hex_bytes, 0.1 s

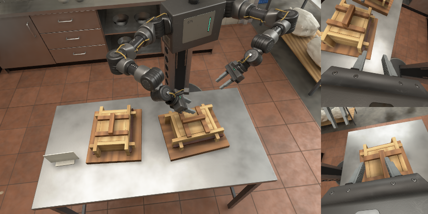R 125 841 627, 70 70 16, 23 0 -97, 58. L 302 848 786, -69 71 -16, -24 -1 97, 44. Base. Camera 1849, -3 80 60, 100 3 0

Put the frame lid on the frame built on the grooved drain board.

86F77E7938008008005DD800800800800800800998800800800
